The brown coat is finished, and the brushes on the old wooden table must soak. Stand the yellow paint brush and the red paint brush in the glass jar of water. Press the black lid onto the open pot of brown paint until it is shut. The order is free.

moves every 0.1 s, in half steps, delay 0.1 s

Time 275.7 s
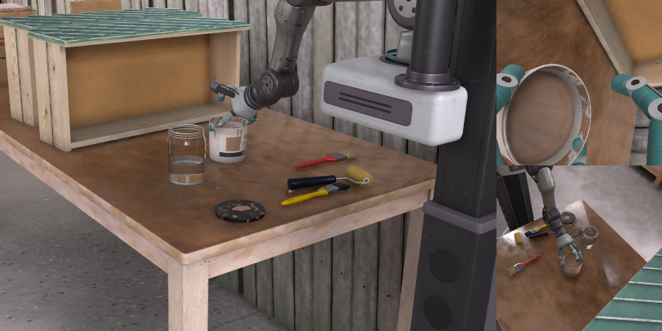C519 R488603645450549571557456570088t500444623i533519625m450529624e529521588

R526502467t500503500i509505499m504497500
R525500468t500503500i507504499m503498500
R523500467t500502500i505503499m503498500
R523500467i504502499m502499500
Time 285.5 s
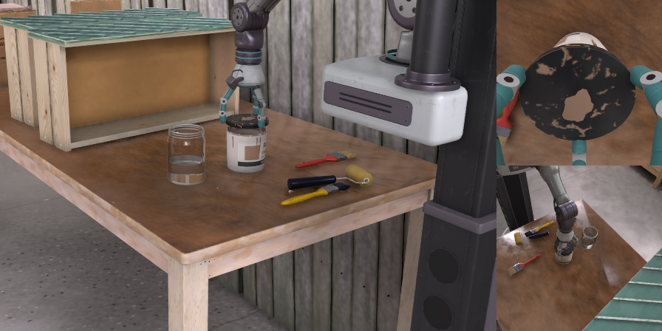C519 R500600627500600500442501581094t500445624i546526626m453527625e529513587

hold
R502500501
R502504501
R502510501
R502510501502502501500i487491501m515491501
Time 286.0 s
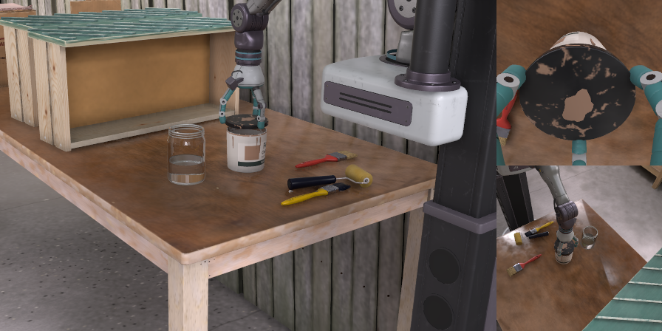C519 R500601628500600500442500581094t500445624i546526626m453527625e529514588

R503510503i487491501
R503508500i487491501
R503508500i486490500
R503510500i486490500
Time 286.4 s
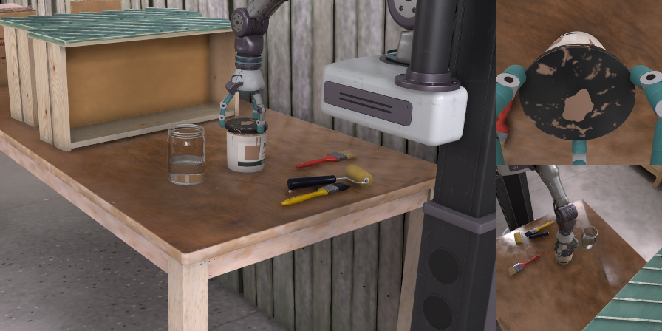C519 R500603628500600501443499582094t500445624i546527626m453527625e529516588

R503510500i486490500
R501510498i487491501
R501510498i487491501
R503496500i487491500m515490500
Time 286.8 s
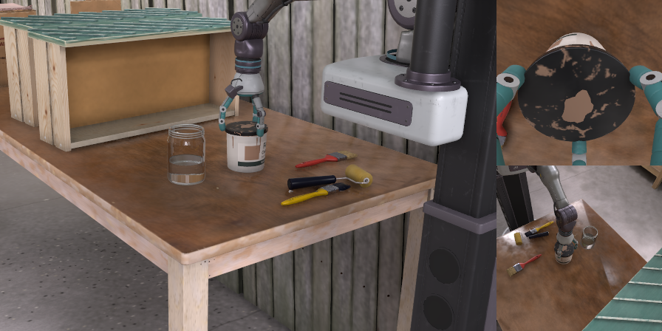C519 R499605628500600500443500582094t500445624i546526626m453527625e529518588

R503494500i487491500
Ri487490500
Ri487490501
Ri487490501
Ri487490501
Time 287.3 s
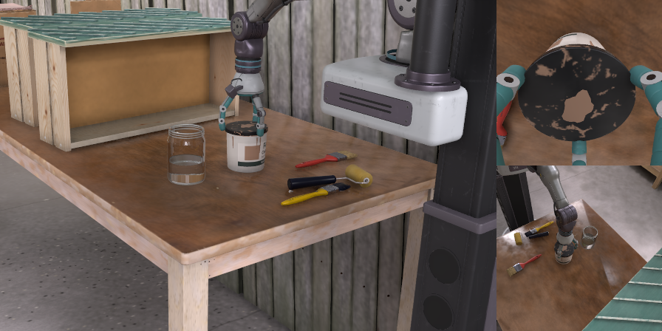C519 R500605628500600500443500582094t500445624i546526625m453527625e529518588

Ri487490500
R503500500i487490500
R503502500i487490500
Ri487490501
Ri487490501m515491501
Ri487490501m515491501
Ri487490501m515491501
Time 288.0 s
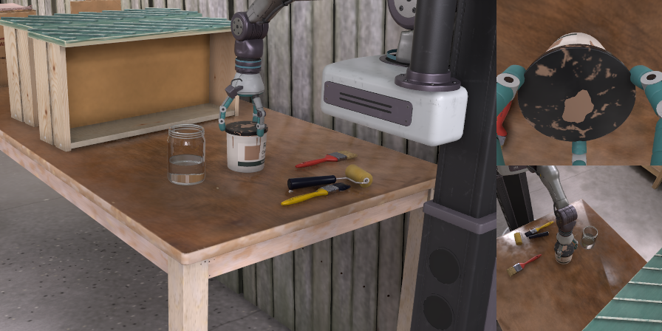C519 R500605628500600500443500582094t500445624i546526625m453527625e529518588

Rt500508501i491493501m510493501
R501498498t500502500i497498500m503498500
Rt500499500i501501500m499501500
R503496500t500497500i503502500m498501500
R503492500
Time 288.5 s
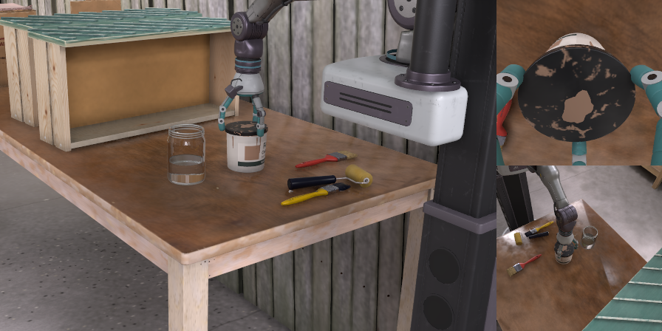C519 R499605628500600500443500582097t500444624i547527625m452528624e529518588

R504488498
R504486498t500499500i499499500m501500500
R504486498t500499499i499500498m500500499
R503486500t500509499i500500498m503498499
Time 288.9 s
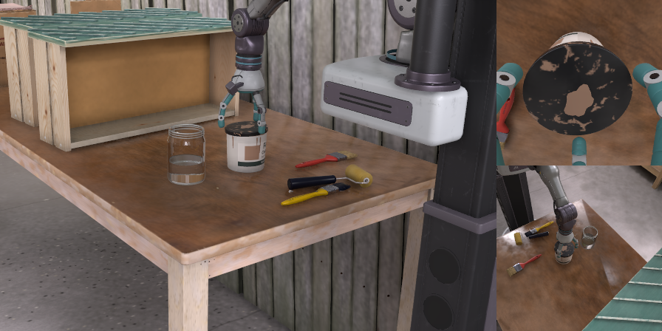C519 R500603628500600501443499582101t500442624i549528625m451528624e529516588

R501490498t500513499i495497498m507496499
R501494498i493496499m509495500
R503498500t500508500i491495500m509495500
R503500500t500505500i496498500m504498500
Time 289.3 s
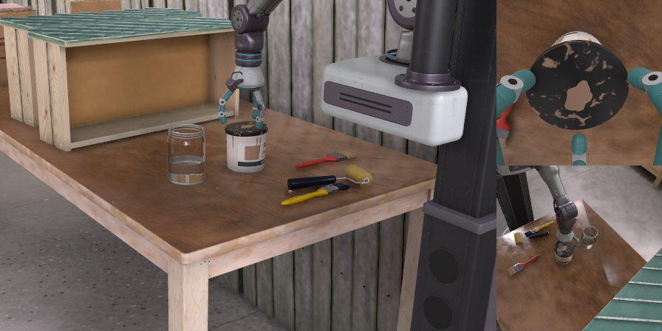C519 R500601628500600501443499582083t500453623i543525623m458524624e529514588

R503502500i496498500m503498500
Rt500495500i499499500
R503502500t500498500i492496499m508496499
Rt500501500i498499500m501499500
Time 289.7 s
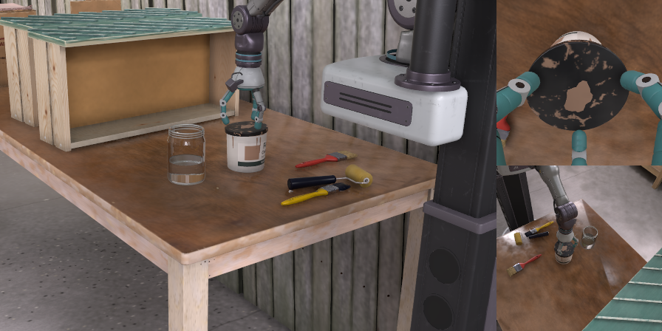C519 R500601628500600500443499582076t500454623i539523623m462522624e529515588

R503500500t500505500i494496500m506497500
R503500500t500511499i488493498m511494498
R503502500t500502500i497498500m502499500
R501502498t500499500i504502500m495503500
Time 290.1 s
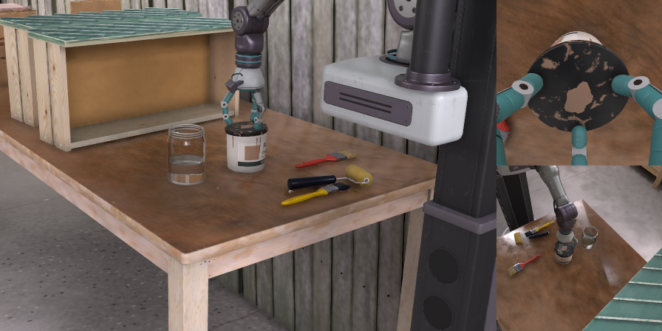C519 R500602628500600500443499582059t500461623i530517623m470517623e529515588

R501504498
R503504500
R503506500t500498500
R503508500t500499500
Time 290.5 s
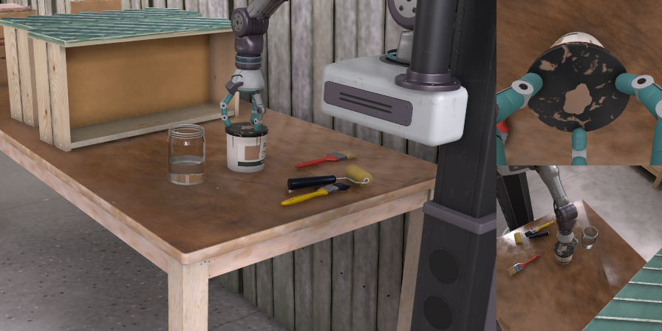C519 R500603628500600500443500582070t500458623i536521623m464521623e529516588

R503506500
R504508498
R504510498
R504512498i501501500
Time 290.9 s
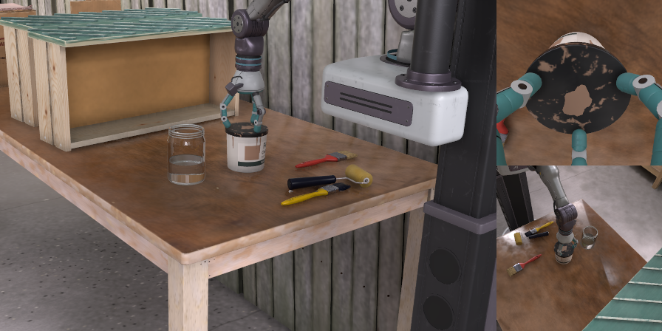C519 R500603628500600501443499582071t500458623i536521623m463521623e529517588

R503514500
hold
Ri501501501
Rt500499501
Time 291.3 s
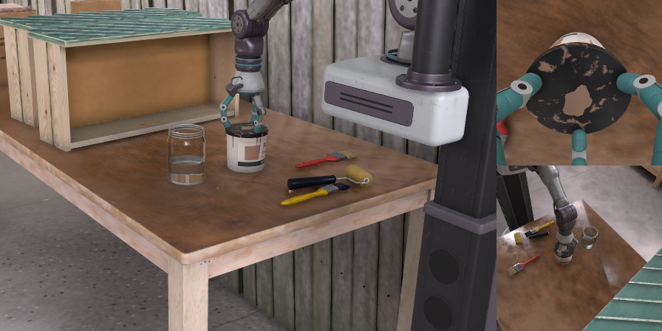C519 R500604628500600501443499582071t500458623i537521623m463521623e529518588

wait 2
R503506500i502501501
R506498500i500500501m501500500
R520488501t500504500i494497500m506497500
R539478507502498501500t500509498i488493498m512493498
R565478511t500514497i482490495m517490496
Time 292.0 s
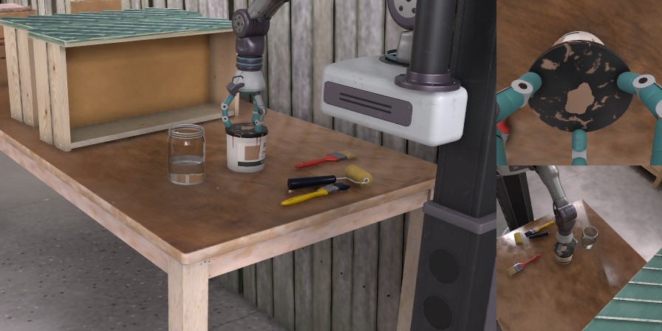C519 R501603628500600500443500582070t500458624i536521624m464521623e529515588

R587486512502500501500t500500497i500500495m500500495
R600508513t500500495i500500490m501500490
R601530511t500503490i501501491m498501491
R587554509500500500500t500506495i503502501m497502501
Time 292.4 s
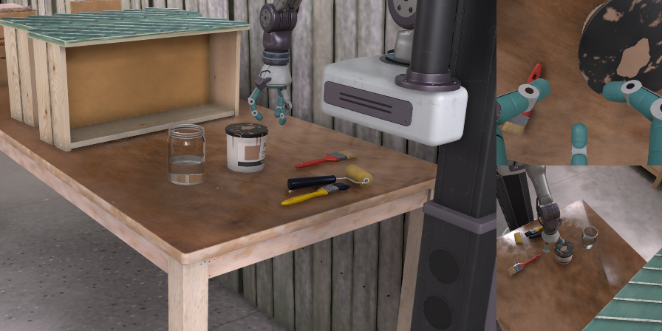C519 R518601631499600502442498582051t500465620i527515618m473515618e538506592

R571574506t500504498i497498501m503498501
R551582502498498499500t500497500i499499498m502499498
R533576502498496499500i499499495m501499495
R517558499498496499500t500501496m500500496
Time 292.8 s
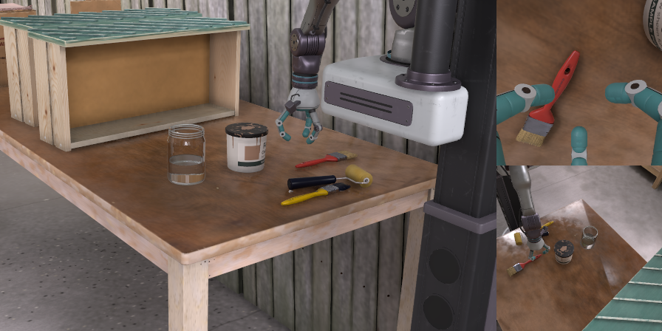C519 R533616633500600501442499581046t500470615i525515615m475515615e547515597

R507536498500496500500t500505496i499499498m501499498
R504518498t500508496i494496497m506496497
Rt500499500i498499499m502499499
Rt500503499i495497498m505497498
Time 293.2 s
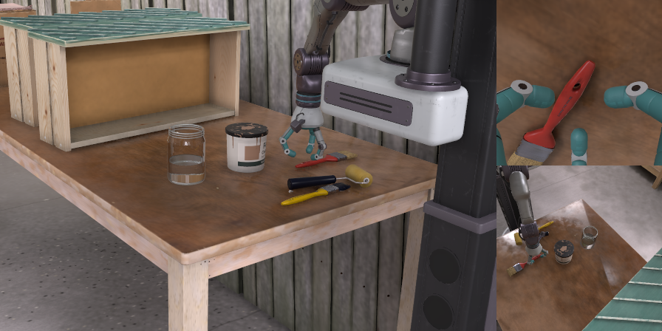C519 R535625633500600500440500580042t500472611i524514611m476514611e548524597

Rt500498500i503502501m497502501
Rt500499500
R501502498m496502502
R501506498
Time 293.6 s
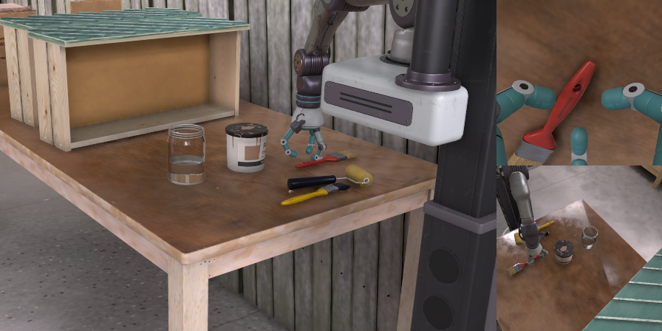C519 R535625633500600500440500580040t500472611i523513610m477513610e548524597

R503508500
R503510500
R501510498
R501510498
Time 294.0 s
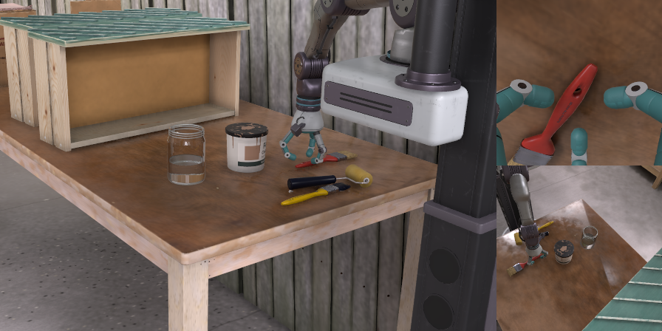C519 R536627633500600500440500580044t500471611i525514611m475514611e548526597

R500508500
R503508500
R501510498
R501510498
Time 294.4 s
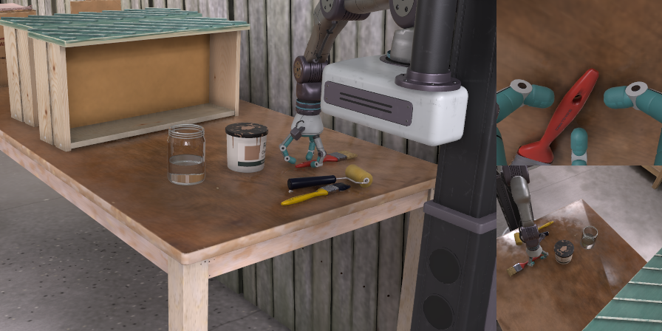C519 R535629633500600500440500580044t500471611i525514611m475514611e548529597

R501508498
R503508500
R501498498i499499500m501500500
R501498498t500503500i496498499m504498499
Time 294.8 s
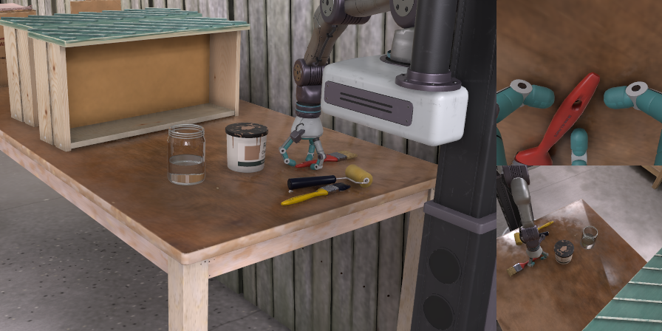C519 R535631633500600500440500580044t500471611i525514611m475514611e548531597

Rt500504499i494497498m505497498
hold
hold
hold
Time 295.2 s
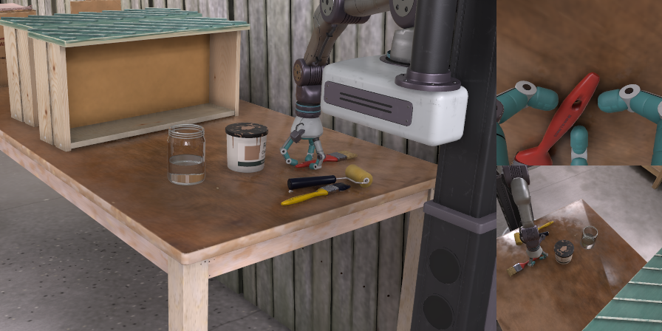C519 R535631633500600500440500580034t500475610i520511609m480512609e548530597

R501502498t500501501i502501502m499501502
R501504498t500500501i500500501m501500501
R503504500t500502501i499500502m501499502
R503506500t500501500i498499500m502499500
Rt500505499i493496497m507496497
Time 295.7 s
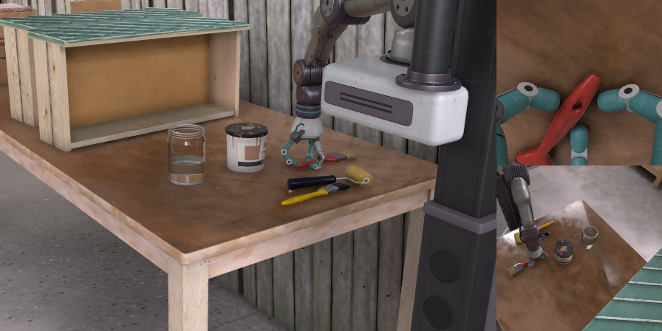C519 R536631633500600500440500580033t500476610i520512610m480511610e548531597

R500508500t500508497i489494494m511494494
Ri490494495
Rt500506499i493496497m508496497
Rt500506499i496497499
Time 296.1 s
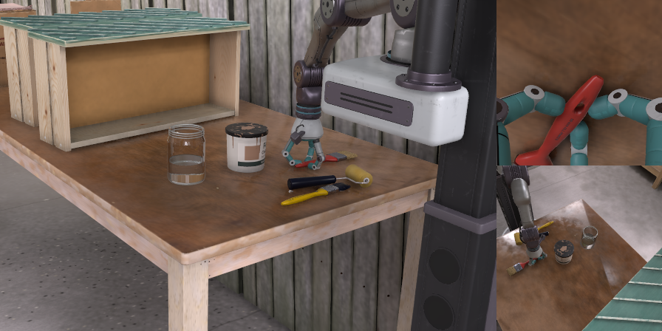C519 R536631632500600500440500580020t500480608i513507607m486508607e548532597

Rm505497499
Rt500507499i495497499m506497498
Ri495497498
R502502501
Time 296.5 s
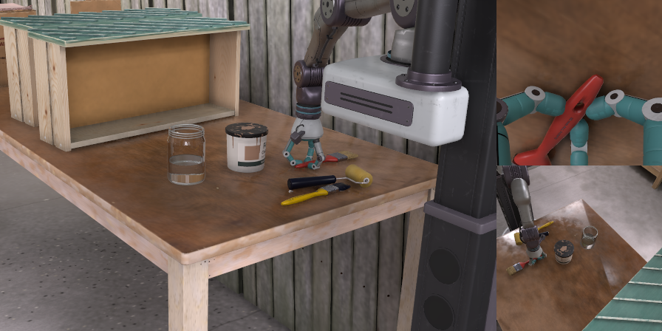C519 R536631632500600500440500580017t500481608i511506607m488507608e548532597

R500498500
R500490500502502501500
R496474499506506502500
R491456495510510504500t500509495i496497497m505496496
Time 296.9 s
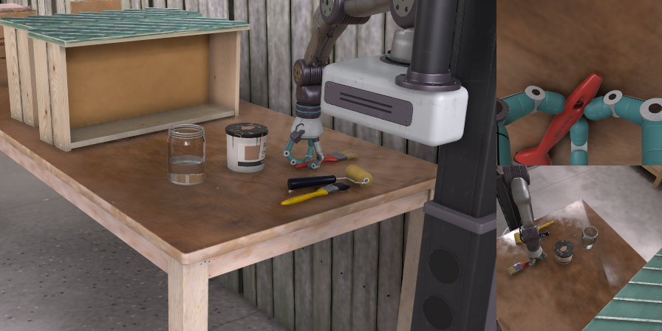C519 R535631632500600500440500580016t500481610i510506608m489506609e548530597

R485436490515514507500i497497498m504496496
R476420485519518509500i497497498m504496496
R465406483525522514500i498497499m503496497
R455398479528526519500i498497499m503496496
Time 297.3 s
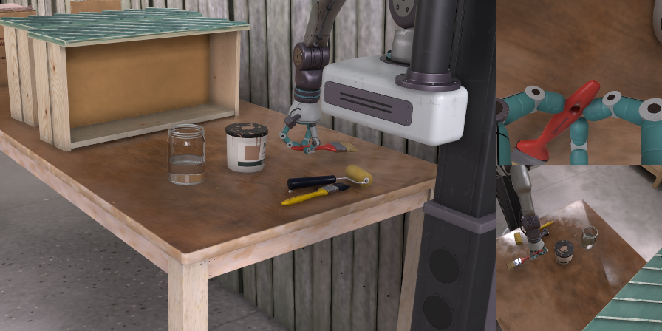C519 R532618631496599511449488585015t500480610i509505607m490506609e546513596

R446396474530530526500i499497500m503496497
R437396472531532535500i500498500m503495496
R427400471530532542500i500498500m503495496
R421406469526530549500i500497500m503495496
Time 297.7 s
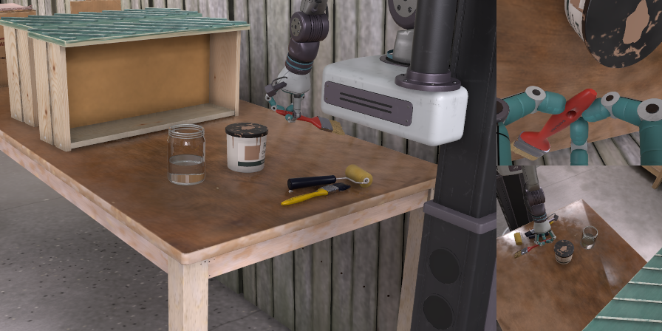C519 R520595627482592536473460588014t500481610i508505607m490506609e541490587

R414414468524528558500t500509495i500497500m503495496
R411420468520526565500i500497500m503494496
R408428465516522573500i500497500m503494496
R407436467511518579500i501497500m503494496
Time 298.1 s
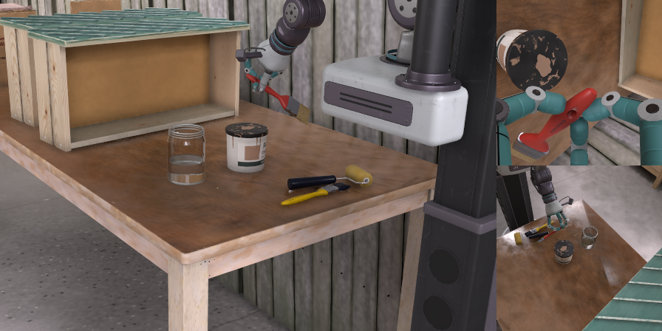C519 R502575621458571557513443581014t500481610i509505607m490506609e535480577

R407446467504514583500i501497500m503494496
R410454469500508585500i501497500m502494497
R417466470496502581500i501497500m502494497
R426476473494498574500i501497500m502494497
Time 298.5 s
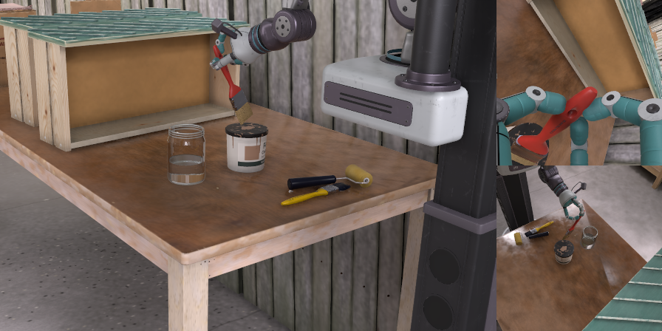C519 R481562614433535565553461575014t500481610i509505607m490506609e525485573

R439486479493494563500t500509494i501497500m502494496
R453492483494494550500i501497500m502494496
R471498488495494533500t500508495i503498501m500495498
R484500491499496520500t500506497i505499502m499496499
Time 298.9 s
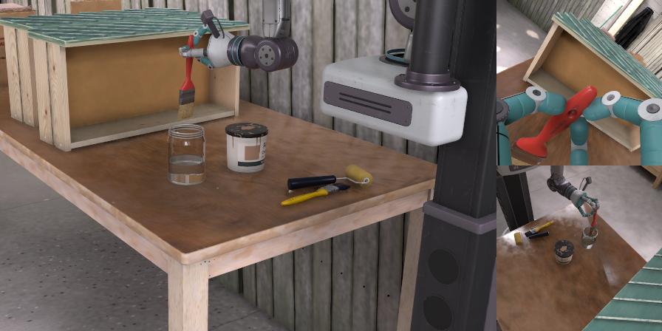C519 R467558609422505562562493578014t500481609i509505608m490506609e516498571

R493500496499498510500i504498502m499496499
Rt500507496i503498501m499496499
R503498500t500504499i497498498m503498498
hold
